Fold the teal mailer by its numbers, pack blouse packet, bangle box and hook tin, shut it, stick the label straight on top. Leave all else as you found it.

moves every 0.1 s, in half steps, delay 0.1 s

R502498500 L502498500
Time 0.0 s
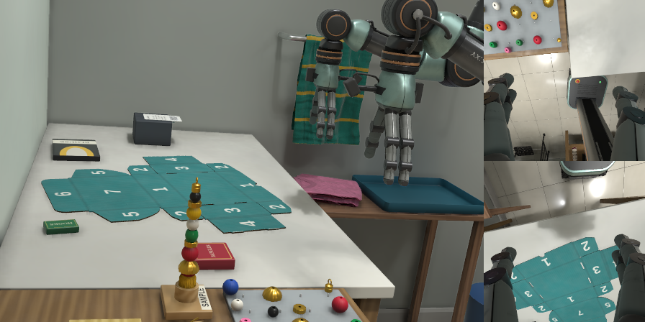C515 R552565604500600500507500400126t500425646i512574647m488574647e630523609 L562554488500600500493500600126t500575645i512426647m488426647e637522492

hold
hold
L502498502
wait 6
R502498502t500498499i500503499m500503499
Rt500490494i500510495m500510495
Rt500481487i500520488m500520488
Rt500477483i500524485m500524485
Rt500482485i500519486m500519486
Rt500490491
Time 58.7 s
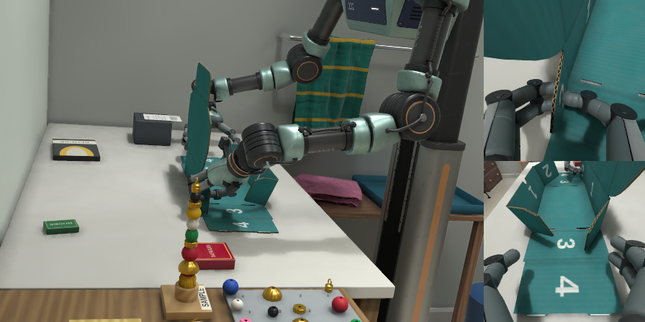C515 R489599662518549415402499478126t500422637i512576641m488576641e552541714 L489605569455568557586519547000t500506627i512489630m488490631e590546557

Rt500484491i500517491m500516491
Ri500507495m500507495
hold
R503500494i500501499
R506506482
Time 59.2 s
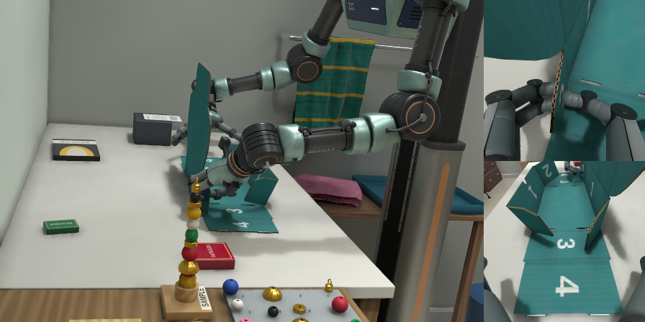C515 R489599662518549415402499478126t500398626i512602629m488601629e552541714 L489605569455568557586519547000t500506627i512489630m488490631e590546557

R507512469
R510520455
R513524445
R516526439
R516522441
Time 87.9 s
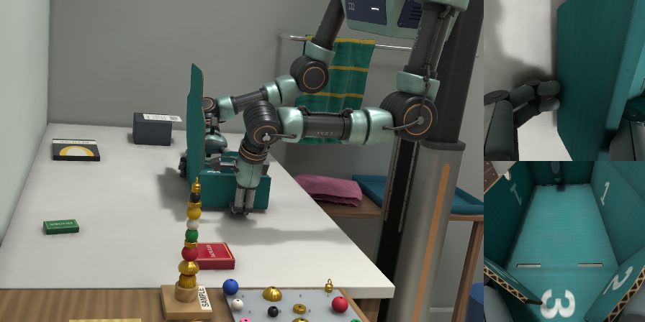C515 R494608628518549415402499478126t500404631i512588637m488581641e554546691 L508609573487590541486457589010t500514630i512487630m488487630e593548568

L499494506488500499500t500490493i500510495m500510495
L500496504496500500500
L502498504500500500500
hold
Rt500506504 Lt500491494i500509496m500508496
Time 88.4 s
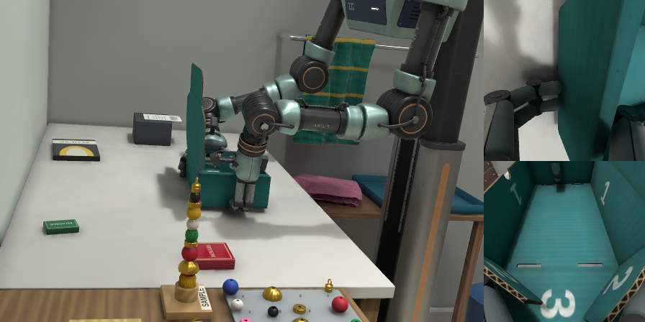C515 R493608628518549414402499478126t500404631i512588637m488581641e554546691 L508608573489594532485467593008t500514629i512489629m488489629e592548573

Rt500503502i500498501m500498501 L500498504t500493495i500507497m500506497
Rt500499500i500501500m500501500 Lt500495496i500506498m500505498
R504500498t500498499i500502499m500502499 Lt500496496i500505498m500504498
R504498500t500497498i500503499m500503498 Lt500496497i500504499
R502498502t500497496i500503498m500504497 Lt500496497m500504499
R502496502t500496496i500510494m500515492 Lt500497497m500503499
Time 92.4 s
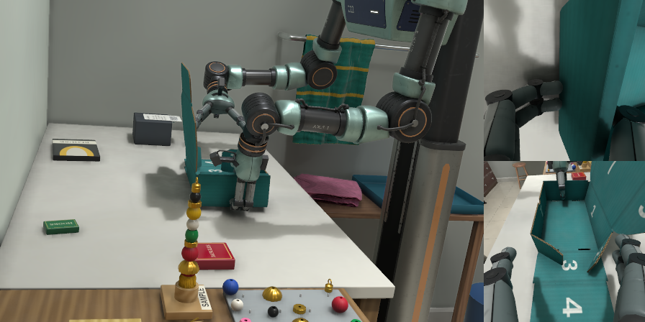C515 R495585650515549414402499482126t500425645i512575647m488574647e563544716 L508608574489594532485466593009t500516630i512490630m488490630e592550573

R502498498e499522508 L502498500t500494496i500503499m500501500e498526500
R502500498e499516506 L502500500e498518500
R502500500
R502498500
hold
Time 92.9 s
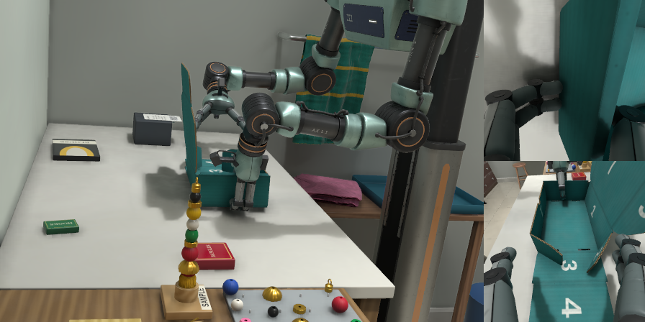C515 R495585650515549414402499482126t500425645i512575647m488574647e564549718 L508608574489594532485466593009t500515630i512490630m488490630e592555573

L502498498
hold
R498496496t500505500i500494500m500495500 L498498500
R490490483498498504500t500512500i500487500m500488500 L486498503
R477482466495496506500t500511500 L471496507502498500500
R461474448495494508500t500509499i500490499m500490499 L455496510504498502500
R452470437495492508500t500507500i500489500m500490500 L443494513506498503500
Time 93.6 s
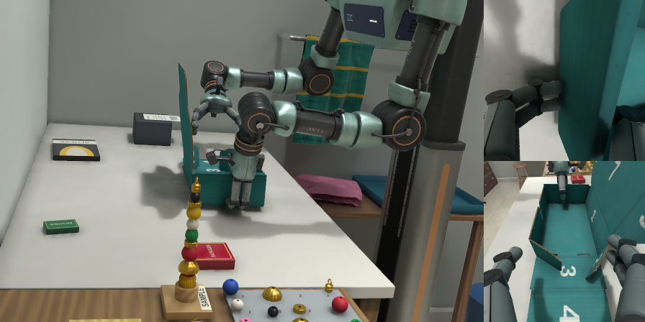C515 R492583646515547413402496481111t500435646i512563647m488564647e561550714 L505608575489594533484466593009t500515630i512490630m488489630e589554574

R449468429493492509500t500506500i500488500m500489500 L438494514506498503500
R453472429493492507500t500506500i500489500m500489500 L443494513504496502500
R462482430493494505500t500506500i500495500m500496500 L451496511
R470492431492496503500t500507500i500496500m500496500 L455496512
R476502431492498501500t500504500i500499500m500500499 L461496512502498500500
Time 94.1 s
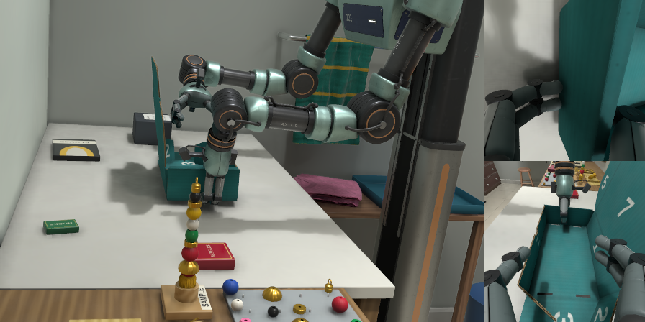C515 R479577629518543412404489475086t500445646i512548647m488549647e547551696 L490607578487593535483463591009t500515630i512490630m488489630e575551574

R478508432494500499500t500499500i500495500m500496500 L465496511
R481510430494500499500t500501500i500499500m500498500 L465496509
R481510430492500499500t500500499m500499500 L465498509500498502500
R484510432492500499500t500505500i500498500m500497500 L469498509
R491512431494500499500t500504500i500501500m500499500 L473496507
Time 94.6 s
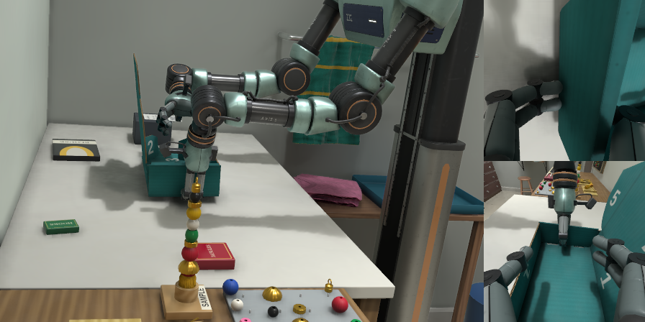C515 R473579610520537409404488474080t500449646i512545647m488547647e539547681 L479607581487593536481463591009t500515630i512490630m488489630e565547574

R500514434494500499500i500498500m500498500 L485496505
R508516432492500499500i500501500m500501500 L492496501
R516518437494500499500
R516516441494500499500m500501500 L502496500
R515514451
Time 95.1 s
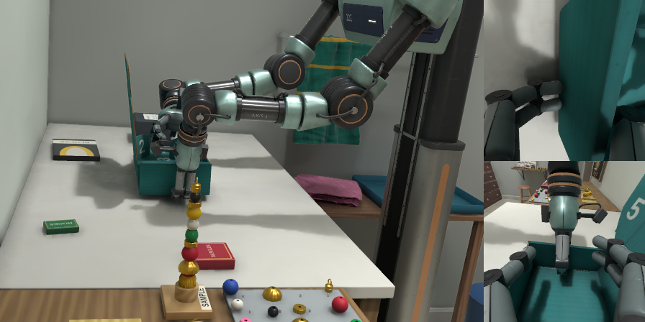C515 R473583592521530407404487474076t500453646i512545647m488546647e534543670 L475607582487593535481463591009t500515630i512490630m488489630e561545574

R512508463496500500500
R508504483
hold
hold
hold
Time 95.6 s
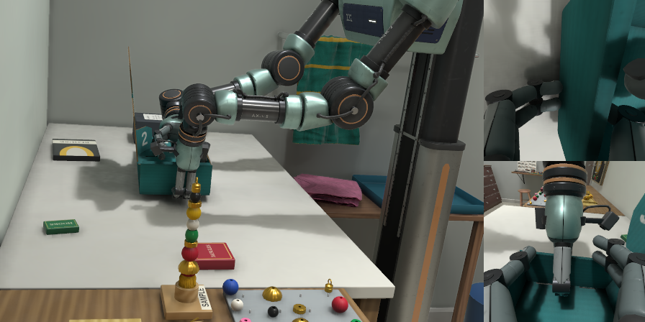C515 R475586584521528406404487475076t500453646i512545647m488546647e532541665 L475607582487593535481463591008t500515629i512490631m488489630e561545574

hold
R502504500 L502498500
R502512500
R502516500
R502516500
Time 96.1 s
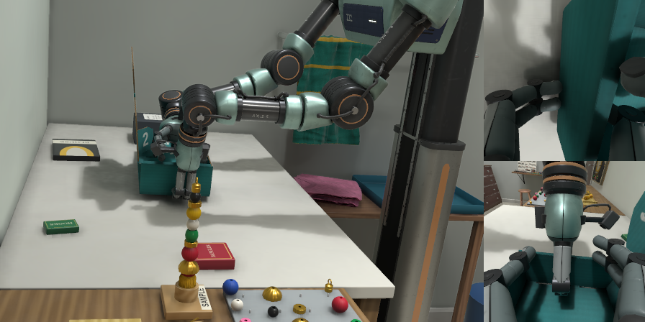C515 R475587584521527406404487474077t500452646i512545647m488546647e531540665 L475608582487593535481463591008t500514629i512489631m488489631e561545574

R502510500
Rt500502500 Li500505497m500504499
R504502502
Rm500499500
Lt500495496
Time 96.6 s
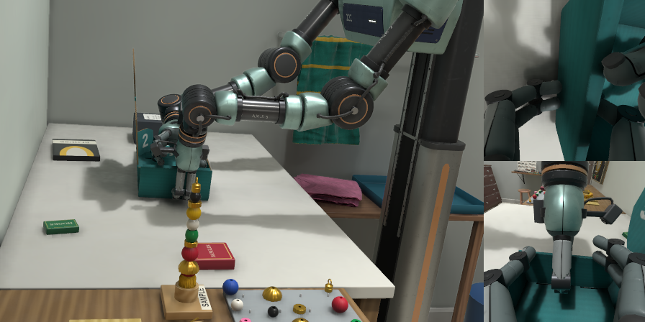C515 R475589583521527406404487475077t500452645i512545647m488546647e530539665 L475608582487593535481462591008t500514629i512489631m488488632e561545574

R502504502 Lt500493495i500507496m500506497
R502508502t500502500 L502496500
R502512502 Lt500492495i500509495m500508496
R504518504 L502496500
R503522506 L502498500
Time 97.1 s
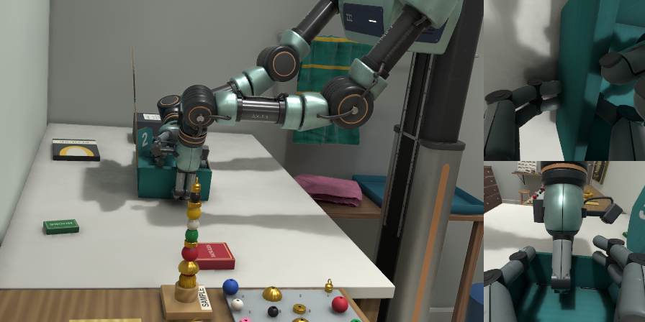C515 R475590583521526406404488475076t500452645i512545647m488546647e528537665 L475608582486593535481463591007t500513629i512489631m488489632e561545574

R503526506t500502500 L502498502
R503526508t500502500
R503524508
hold
hold
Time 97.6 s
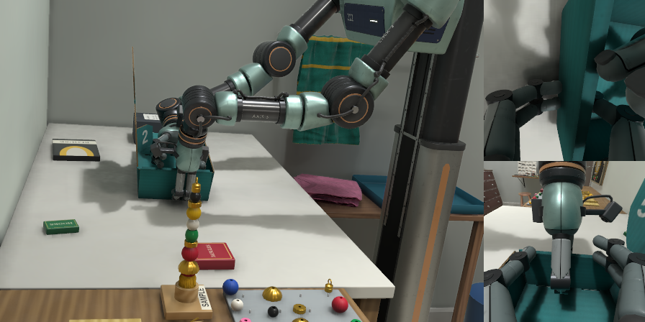C515 R475590583522525406404489475076t500453645i512545647m488546646e525535664 L475608582486593535481463591007t500513630i512490631m488489631e561545574

hold
Lt500496497i500504498m500504498
Rm500498500 Lt500500501i500501500m500501500
Lt500502500i500499500m500498500
L502498502t500503500i500497500m500497500
Rm500498501 Lt500504499i500496499m500496499
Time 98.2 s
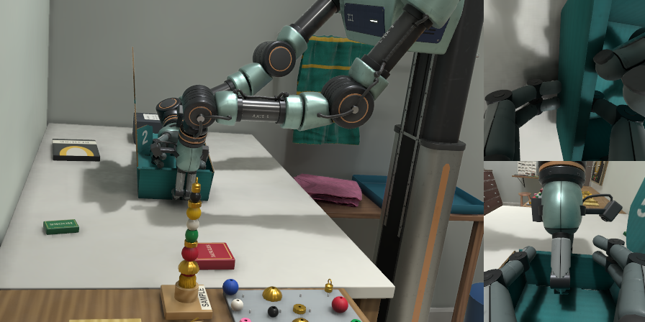C515 R475590583522525406404489475076t500453645i512545647m488546646e525535664 L475608582486593535481463591009t500514631i512489631m488488632e561545574

Lt500507499i500492499m500492499
Rt500502501 Lt500507499i500491499m500492499
Lt500504500i500494500
Rm500497500
Rt500501500 Lm500499500
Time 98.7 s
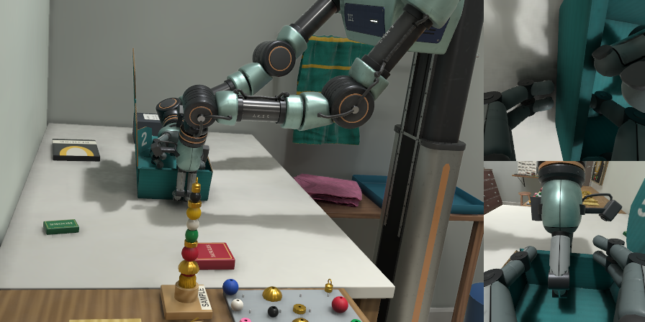C515 R475591583522525406404488475075t500454646i512545647m488547647e525535664 L475608582486592536481462591026t500522629i512479630m488479631e561545574

hold
Rt500501500m500496500
Rt500500501
Rt500499500
Rm500495500
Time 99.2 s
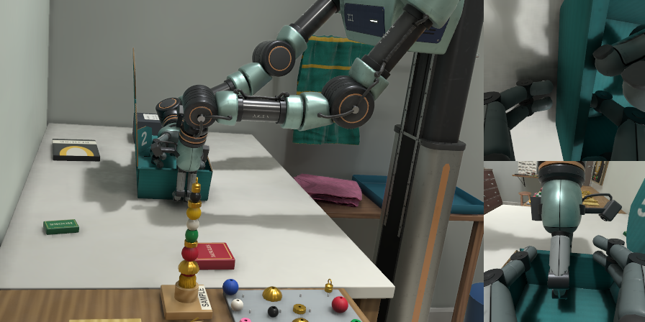C515 R475591583522525406404488475075t500454646i512545647m488547647e525535664 L475608582486592536481462591027t500523630i512479630m488478631e561545574

hold
hold
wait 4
Rt500499500m500495500
L498500498
L496502498
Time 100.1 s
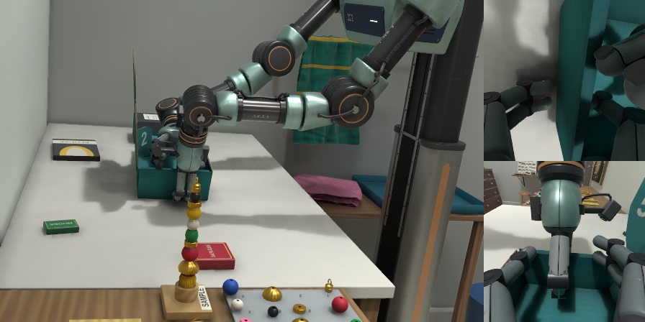C515 R474591583522525406404488475075t500453645i512545647m488546647e525535664 L475608582486592536481462591027t500523630i512479630m488478631e561545574

hold
hold
L500498500
hold
R507516507
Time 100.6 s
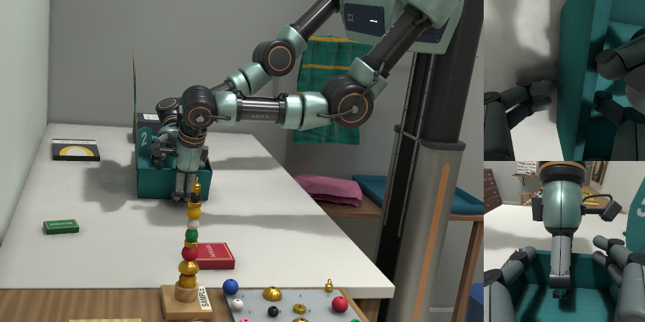C515 R474591583522525406404488475076t500453645i512545647m488546646e525535664 L475608582486592536481462591027t500523630i512479630m488478631e560545574

R505510507
R506500505
R506488503
R508478501
R506472499m500499500
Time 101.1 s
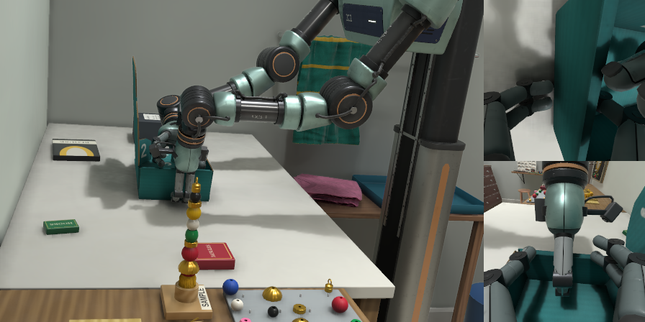C515 R475589584521527406404488475074t500453645i512545647m488543647e529538665 L474608582487592536481462591027t500523630i512479630m488478631e561545574

R504482500m500503500 L504498500
hold
Rm500503500
hold
Lt500495500i500504500m500504500
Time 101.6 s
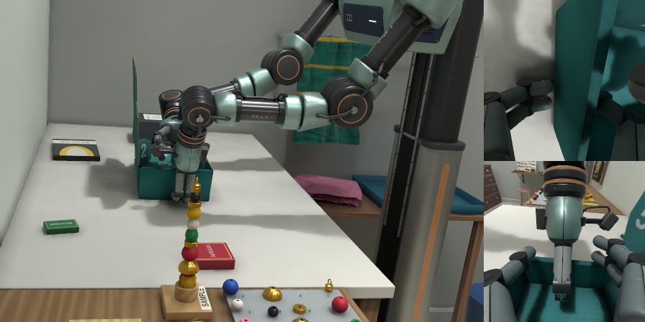C515 R475587584521528406404487475076t500452645i512545647m488545647e532540665 L474608582487592536481462591027t500523630i512479630m488478631e561545574

L502496500i500505500m500505500
L502492502t500495500i500505500m500505500
Lt500497500i500505500m500505500
Lt500498500i500505500m500505500
Lt500497500i500505500m500505500
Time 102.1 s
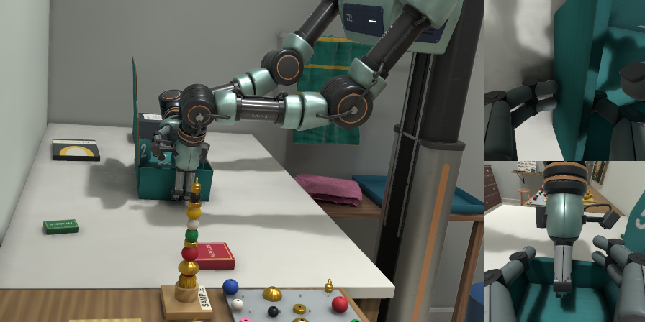C515 R475587584521528406404487475076t500452645i512545647m488545647e532540665 L474607582486592536481462591014t500516630i512486631m488485631e561545574

Lt500497500i500505500m500505500
Lt500496500i500505500m500505500
Lt500500499i500501499m500501499
Lt500498497i500502498m500502498
Lt500496496i500503497m500503497
L504498502
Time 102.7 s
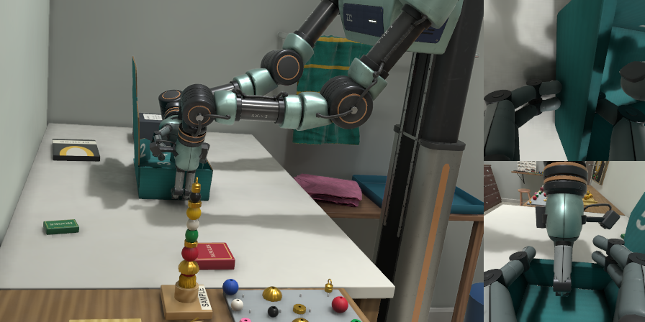C515 R475587584521528406404487475076t500452645i512545647m488545647e532540665 L474608582487592536481462591010t500515629i512489631m488488631e561545574

Lt500495498i500504499m500504499
hold
hold
Li500504498
hold
R507494511t500492500i500509500m500509500 L510496499
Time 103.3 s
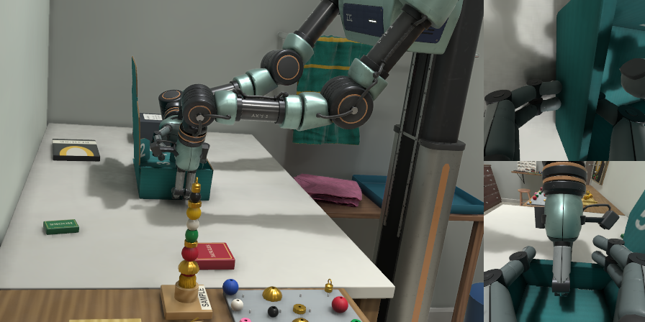C515 R475587584521528406404487475076t500452645i512545647m488545647e532540665 L475608582487593535481463591009t500515630i512489631m488489631e561545575

R515488528502500500500t500487500i500514500m500514500 L522496496
R527480549506500501500 L539498492
R538470568508500503500 L553498489
R547470577508500503500 L568498486
R555476572508500501500 L576498485
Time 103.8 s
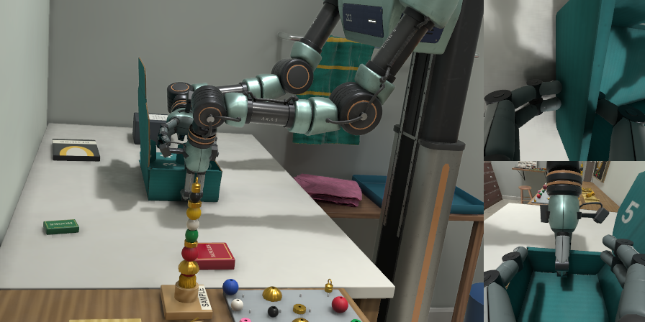C515 R479583593521531407404487474101t500440646i512559647m488558647e542547670 L482607581486593535481463591009t500515630i512489631m488489631e568549575

R562484562508500501500 L582498482
R571490553508500503500 L588500478
R568496541508500503500 L582500482
R557498530506498501500 L568498486
R536498520504498500500 L545498490
